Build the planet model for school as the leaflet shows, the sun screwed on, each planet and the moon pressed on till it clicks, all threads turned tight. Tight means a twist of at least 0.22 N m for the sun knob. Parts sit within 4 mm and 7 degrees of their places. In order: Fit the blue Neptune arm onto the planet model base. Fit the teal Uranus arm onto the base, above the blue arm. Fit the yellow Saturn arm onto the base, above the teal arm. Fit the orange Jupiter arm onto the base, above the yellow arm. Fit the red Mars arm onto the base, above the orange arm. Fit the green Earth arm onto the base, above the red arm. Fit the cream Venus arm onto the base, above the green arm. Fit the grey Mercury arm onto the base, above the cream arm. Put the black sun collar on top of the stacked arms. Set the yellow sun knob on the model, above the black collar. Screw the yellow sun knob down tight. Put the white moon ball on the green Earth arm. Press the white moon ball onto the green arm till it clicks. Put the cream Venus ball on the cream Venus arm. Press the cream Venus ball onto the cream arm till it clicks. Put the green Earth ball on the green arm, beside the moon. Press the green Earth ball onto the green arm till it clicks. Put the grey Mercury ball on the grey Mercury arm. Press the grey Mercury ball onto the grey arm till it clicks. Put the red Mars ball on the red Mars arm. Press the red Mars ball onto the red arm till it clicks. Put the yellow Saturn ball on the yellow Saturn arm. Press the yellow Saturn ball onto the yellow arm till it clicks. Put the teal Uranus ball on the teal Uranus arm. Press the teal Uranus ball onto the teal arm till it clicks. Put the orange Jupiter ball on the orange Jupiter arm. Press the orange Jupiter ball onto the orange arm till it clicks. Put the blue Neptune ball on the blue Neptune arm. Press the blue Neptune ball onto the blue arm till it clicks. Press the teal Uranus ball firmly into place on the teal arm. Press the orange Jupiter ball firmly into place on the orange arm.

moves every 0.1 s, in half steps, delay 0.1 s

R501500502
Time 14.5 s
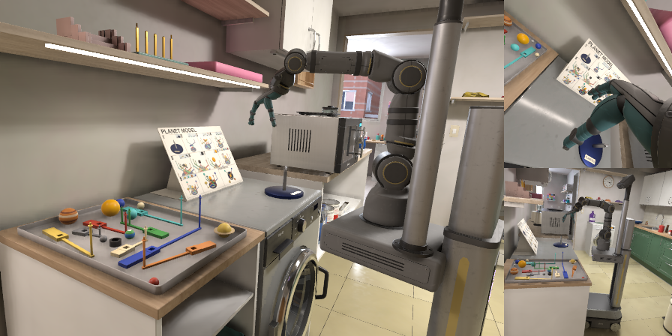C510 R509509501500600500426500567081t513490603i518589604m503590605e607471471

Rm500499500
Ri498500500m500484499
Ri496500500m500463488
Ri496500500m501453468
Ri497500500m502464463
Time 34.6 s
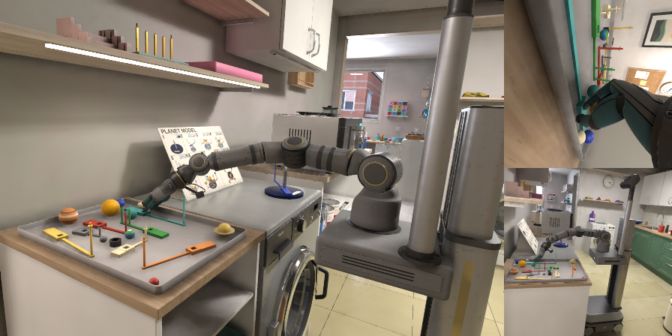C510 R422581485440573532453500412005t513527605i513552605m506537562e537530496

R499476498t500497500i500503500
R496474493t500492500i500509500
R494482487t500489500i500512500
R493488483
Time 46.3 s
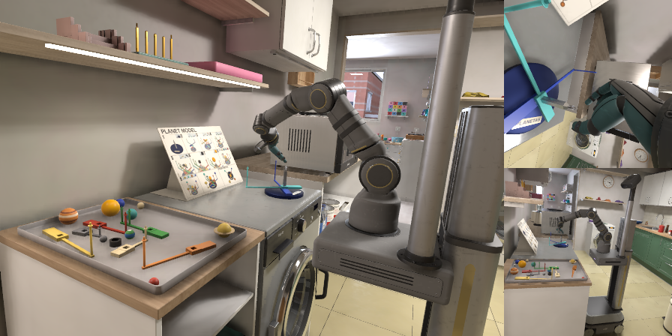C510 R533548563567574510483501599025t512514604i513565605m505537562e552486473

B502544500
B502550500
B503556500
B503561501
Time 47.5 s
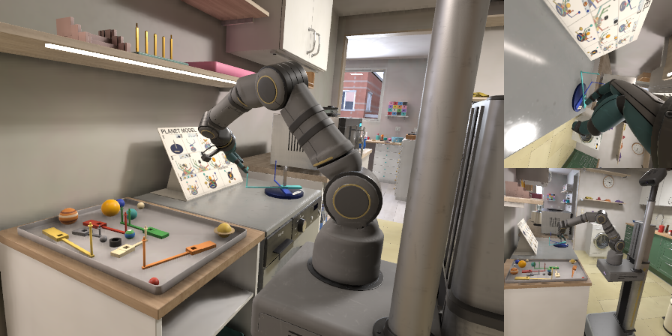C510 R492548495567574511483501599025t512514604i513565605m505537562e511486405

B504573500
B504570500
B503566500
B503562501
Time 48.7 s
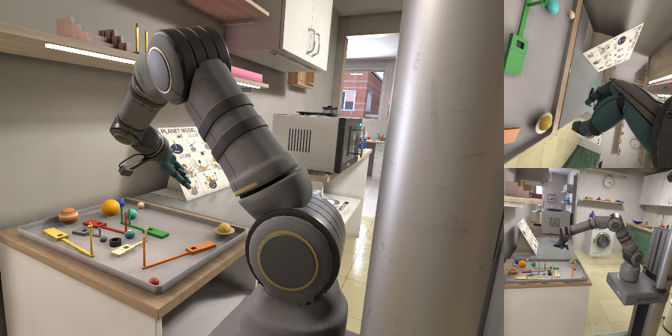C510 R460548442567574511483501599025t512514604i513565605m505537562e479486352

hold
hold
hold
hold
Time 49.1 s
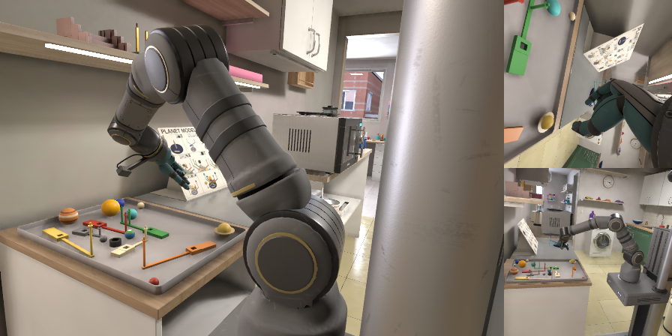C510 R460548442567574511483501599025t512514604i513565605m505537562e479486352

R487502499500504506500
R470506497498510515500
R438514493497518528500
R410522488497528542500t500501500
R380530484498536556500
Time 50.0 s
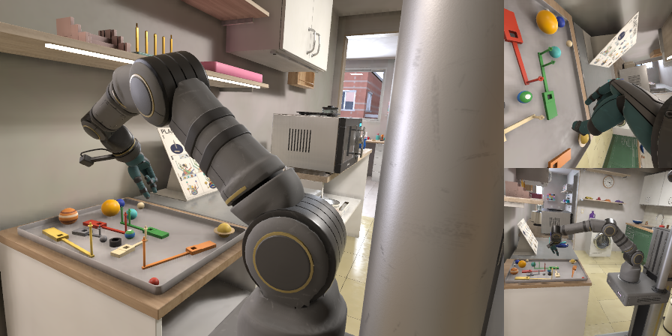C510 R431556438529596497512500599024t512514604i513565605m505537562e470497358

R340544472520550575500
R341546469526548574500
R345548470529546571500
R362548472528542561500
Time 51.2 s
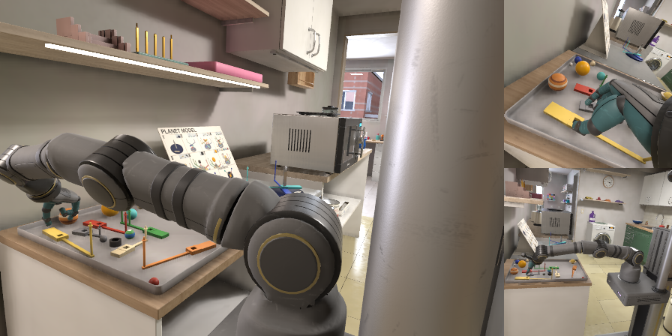C510 R384572430464590525556500583023t512514604i513564605m505537562e456523356

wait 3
R502506501
R502514501
R502528501
R502540501500502500500
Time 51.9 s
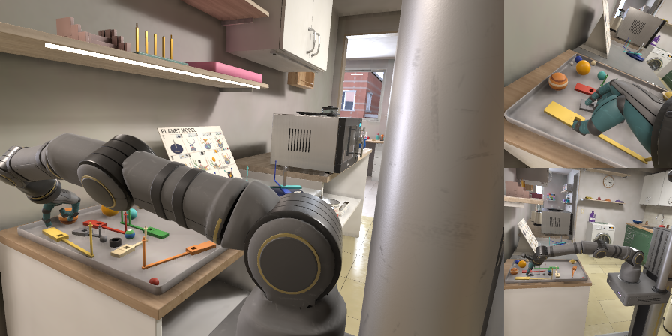C510 R384574430464590525556500583023t512514604i513564605m505537562e455524356

R502546501
R501544502t500503500i500498500
R501534502t500505500i500496500
R501524502i500496500
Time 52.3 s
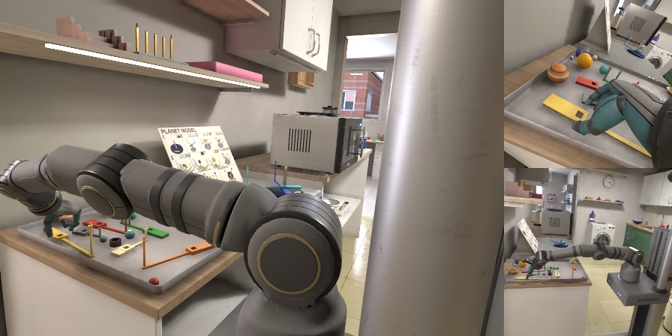C510 R384581430464590525557500582021t512516604i513562605m505537562e455527356

Rt500504500i500496500
Rt500504500i500496500
Rt500504500i500496500
R502500499t500505500i500496500
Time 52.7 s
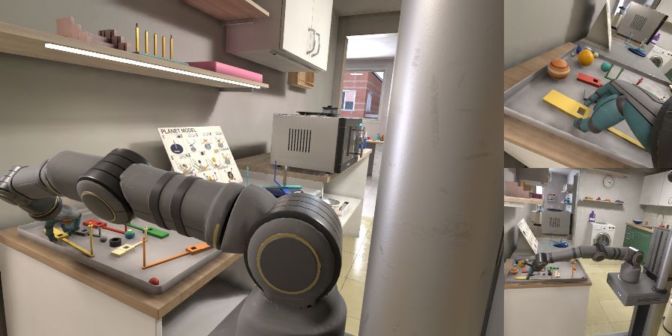C510 R384582430464590525557500582015t513520605i513558605m505537562e455528356

Rt500503499i500498499
Rt501510498i501491498m500500498
Rt501516495i502485495m500500497
Rt501517495i502484495
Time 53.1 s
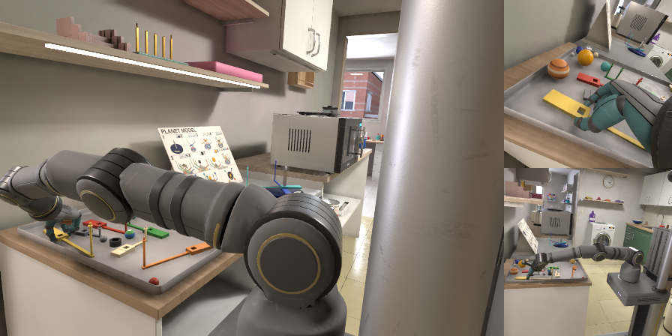C510 R384582430464590525557500582013t513522604i513557605m505537560e455528356

R501494502t501515496i502486496m500500497
R501484502t500509498i501491498
R501466502t500507499i501493499m500500497
R505444503
R519428509500502500500m500500497
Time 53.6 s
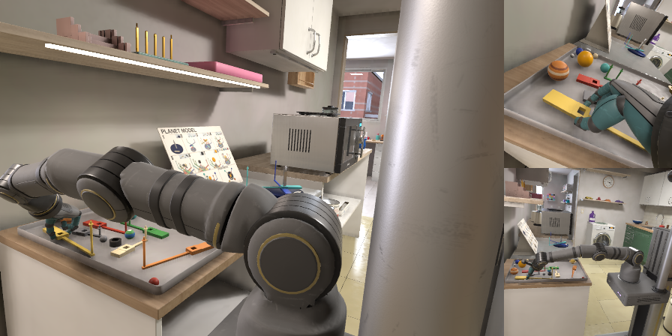C510 R384580430464590525557500582013t513521605i513557605m505537557e455526356

R540422520500508500500
R570428538500516500500
R599440553500522500500m500501498
R623454567498528501500
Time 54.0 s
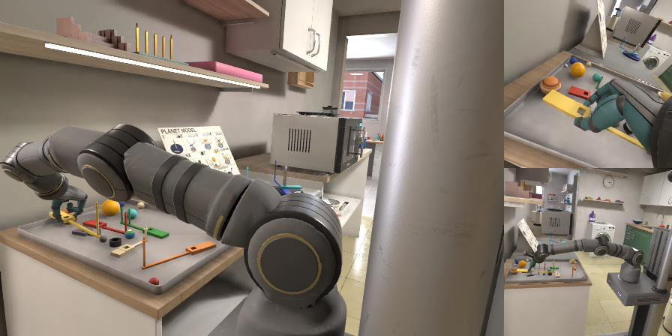C510 R391568434465590527561500579013t513521605i513557605m505537555e458515354

R640464575500532500500
R647468579500534500500t501510498i501491498
R651470580499536498500t501508498i501493498
R651472580499536498500
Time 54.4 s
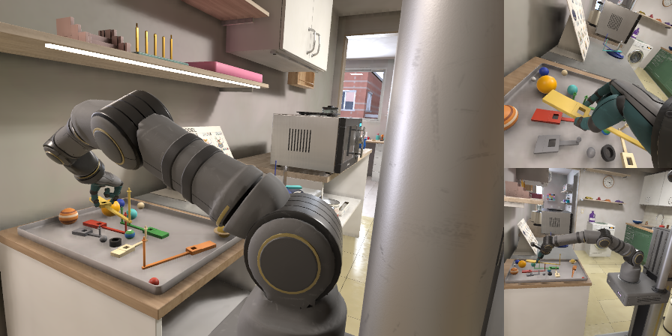C510 R412562446470590532573500568014t513521605i513557605m505538553e463505356

R652472582499536498500
R650472583500534500500
R652472582500534500500
R651472580500534500500
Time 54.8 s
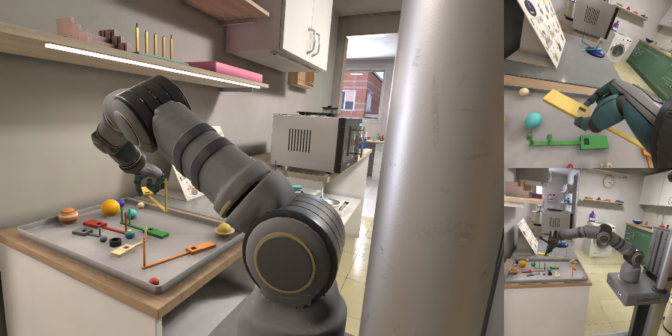C510 R436558459477590537585500553014t513521604i513558605m505538553e468501361

R651472580500536500500
R649470581500536500500
R650472583500536500500
R644472578499534498500
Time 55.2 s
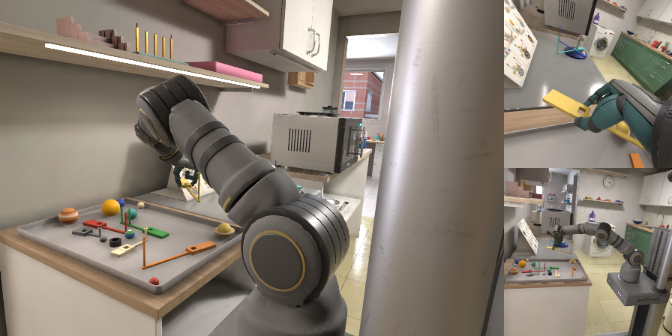C510 R460553472484590541593501535014t513521604i513558605m505538553e474502370

R633476573499530498500
R608480558499524498500
R580484543502518499500t501509498i501490498
R551488528502512499500t500511497i501489497
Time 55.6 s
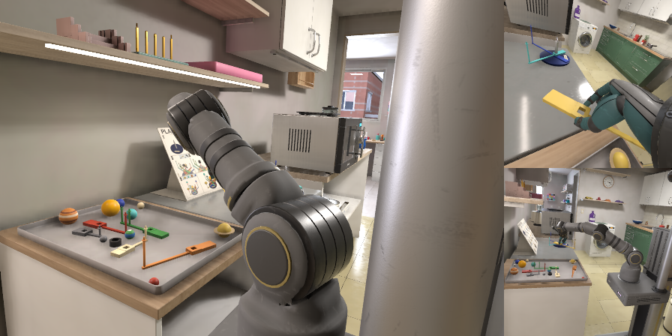C510 R481550483491590542598500520014t513521604i513558605m505538553e481507381

R526494514t500507498i500492498
hold
hold
hold
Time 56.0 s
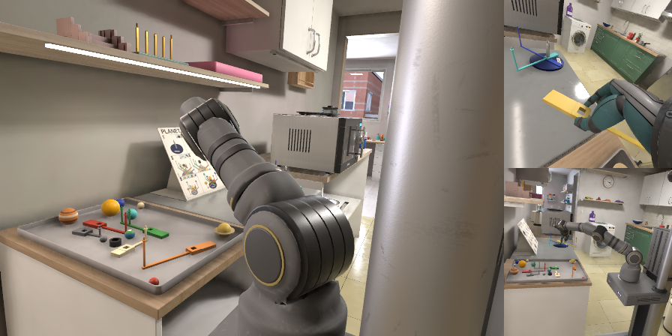C510 R486549486493590543599500516014t512521604i512557605m505538553e483509383

hold
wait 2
R499498498
hold
hold
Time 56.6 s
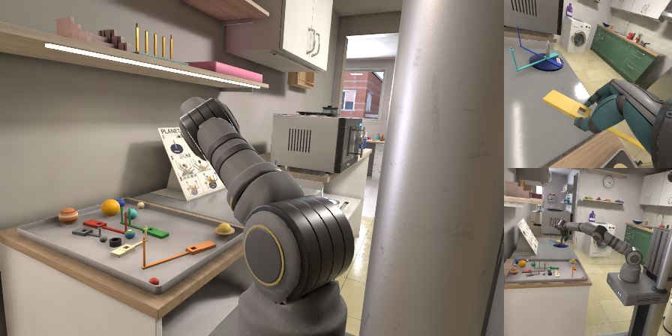C510 R486549485493590543599500516014t512521604i512557605m505538553e483508382

hold
hold
B500495500
B499486500
B498476500
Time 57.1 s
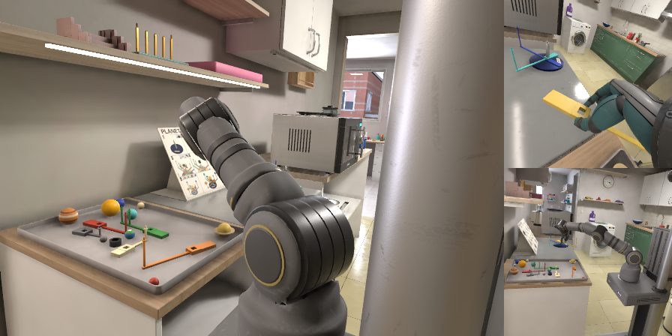C510 R486548486493590543599500516014t512521604i512557605m505538553e484508384

B497466500
B497456500
B497448500
B496441499
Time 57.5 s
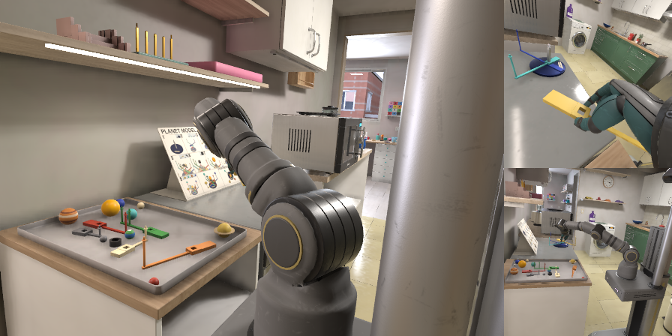C510 R494549499493590543599500516014t512521604i512557605m505538553e493508399

B495436499
B495431500
B495429500
B495427500
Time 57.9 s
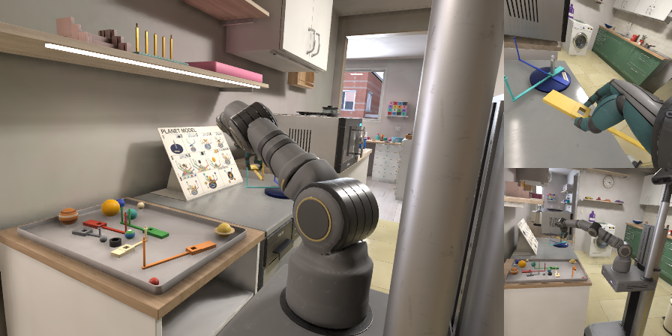C510 R509549522493590543599500516014t512521604i512557605m505538553e508508422

B495428500
B495430500
B495434499
B496439499
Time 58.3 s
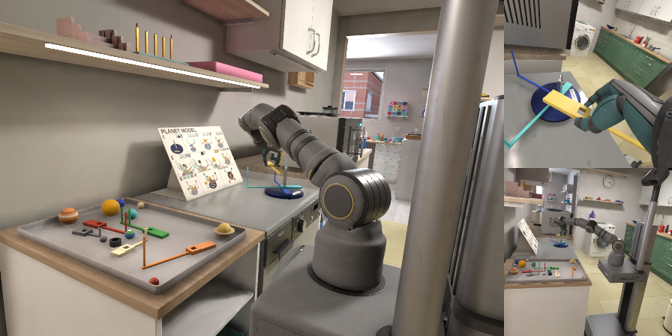C510 R525549547493590543599500516014t512521604i512557605m505538553e524508446

B496446500
R498498499 B497453500
B497462500
B498472500
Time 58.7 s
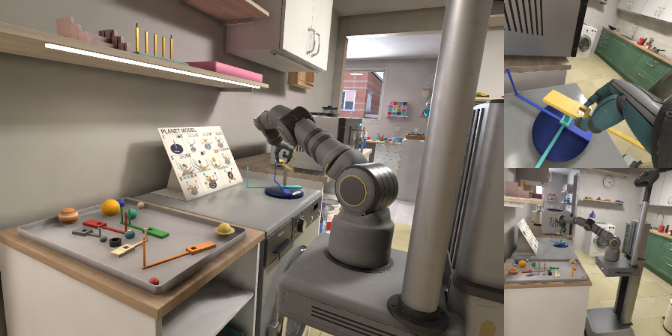C510 R537549565493590543599500516014t512521604i512557605m505538553e534508463

B499482500
hold
hold
hold
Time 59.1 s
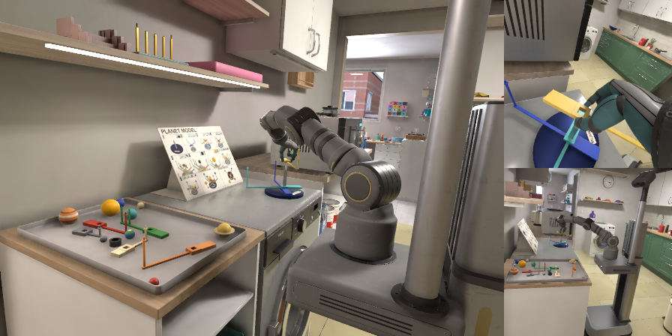C510 R540549571493590543599500516014t512521604i512557605m505538553e537508467

hold
hold
hold
hold
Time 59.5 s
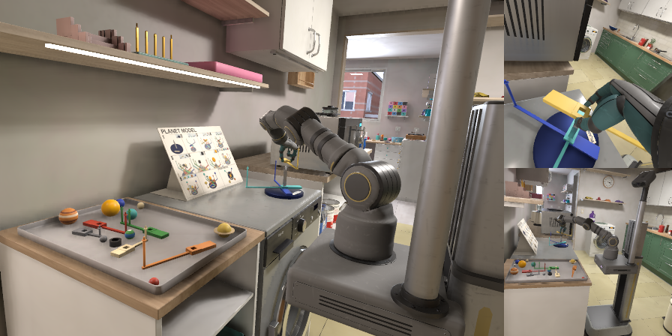C510 R540549570493590543599500516014t512521604i512557605m505538553e537508467

R499498498
hold
R497498497
R497498497
R497498497
hold
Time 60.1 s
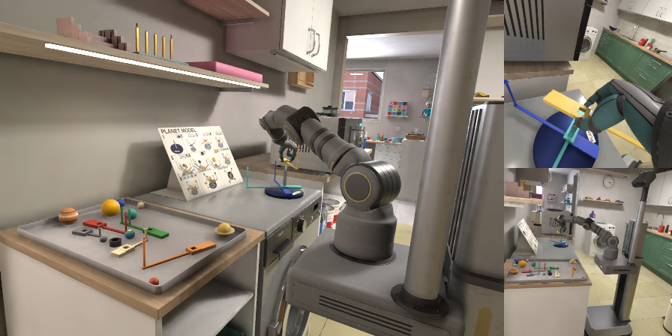C510 R539549570493590543599500516014t512521604i512557605m505538553e536508467

hold
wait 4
R499502498
R499508498502500499500
R498516499
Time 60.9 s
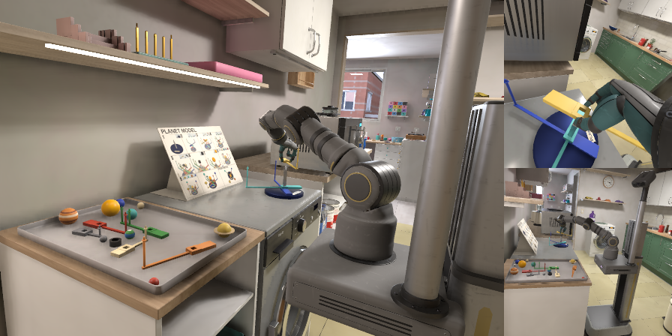C510 R539549569493590543599500516014t512521604i512557605m505538553e536508466

R499526498503500497500
R499534498
R499542498
R498550501
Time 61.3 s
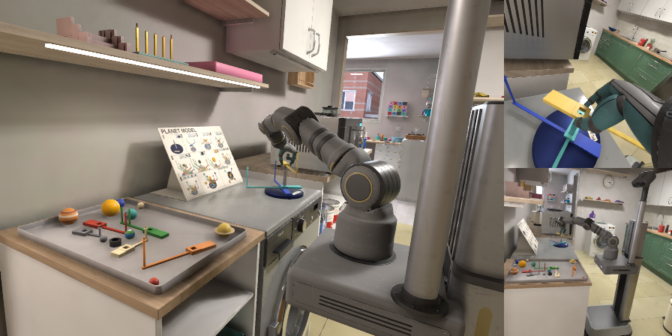C510 R539554569494589545599498516014t512521604i512557605m505538553e534508465

R500558500
R500568500
R500574500
R500574500
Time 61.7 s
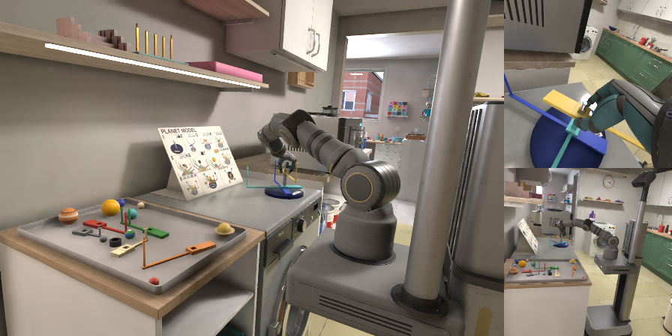C510 R539564569494589545599498516014t512521604i512557605m505538553e533511466

R500568500t499506499i501494499
R499552498t500502500i501498500
R500536500t500499500i500501500
Rt501499500i500501500
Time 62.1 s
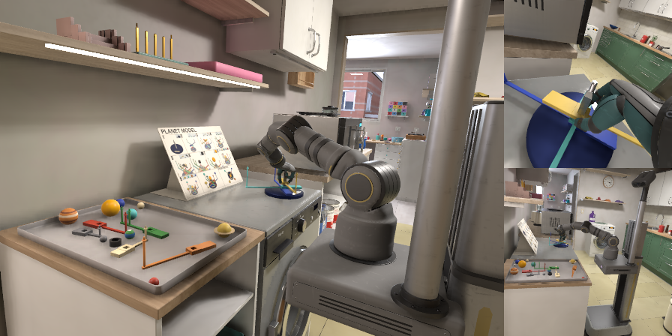C510 R539573569495589545599498516015t512520604i513558605m505538553e531515467

R500508500t501498500i500502500
Rt500498500i500502500
Rt500495500i500505500m500500501
Rt500495500i500505500m500499505
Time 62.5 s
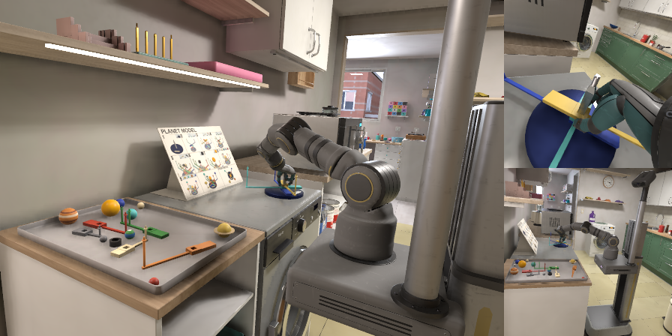C510 R539574569494589545599498516019t512517604i512561605m505538553e531516467

Rm500500505
Rm500500505
Rm500500505
hold
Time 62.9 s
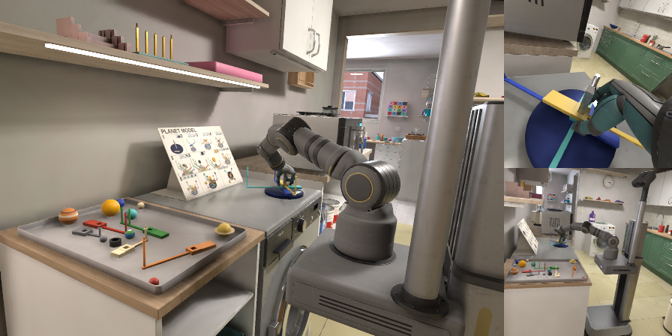C510 R539574569494589545599498516024t512514604i512565605m505537560e531516467

R500498500
R500488500
R500476500
R500452500m500500501
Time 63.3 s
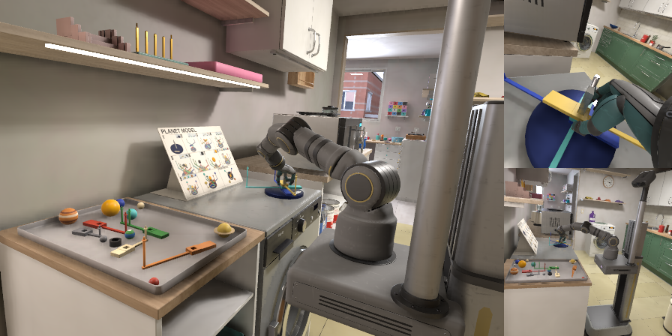C510 R539573569494589545599498516024t512514604i512565605m505537562e531515467

R500428500
R500404500
R499388498500498500500
R498380492500494500500
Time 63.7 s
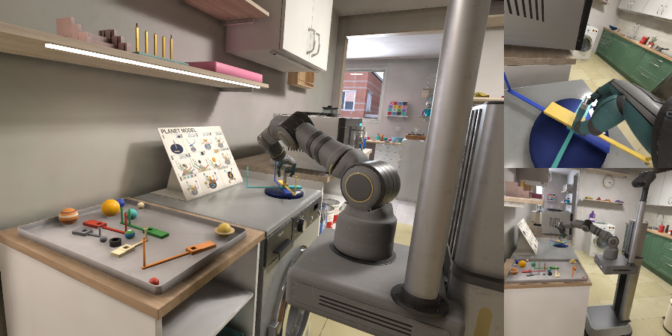C510 R539560569494589545599498516024t512514604i513565605m505537563e533510466

R497376482500486500500t500499500i500501500
R496376462500470500500
R492382440498450499500i500501500
R490400414498428499500
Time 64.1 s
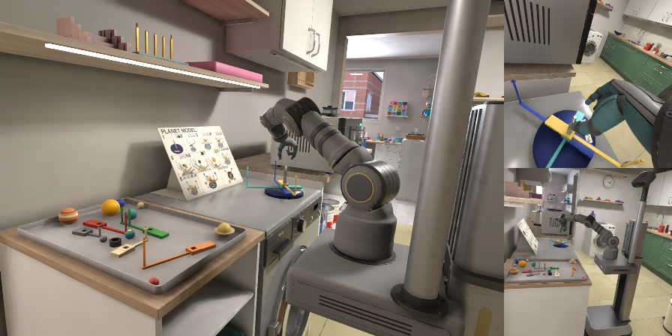C510 R538541565488589544596498529026t512513604i513565605m505537563e536497457

R481422397498410499500
R466454412496398499500
R451476439496390499500
R441492466496388499500
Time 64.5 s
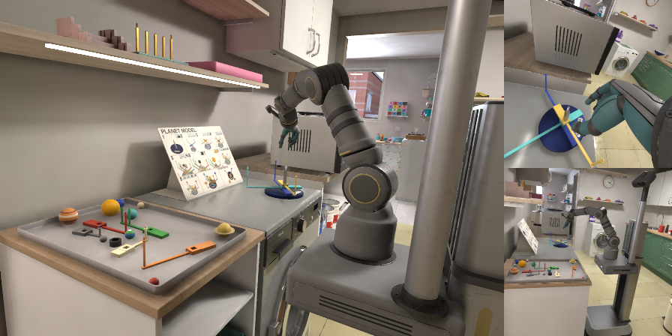C510 R533531550469590531568499573026t512513604i513566605m505537563e549479440

R441494479498386499500
R447494473499386498500
R457494462500386500500
R464494441500384500500
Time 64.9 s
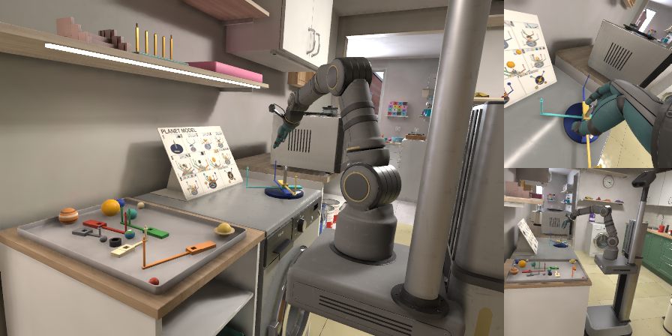C510 R524531545460591506513500599026t512513604i513566605m505537563e560476440

R466494426501384502500
R465494408501382502500
R463496392501382502500
R459496378501382502500
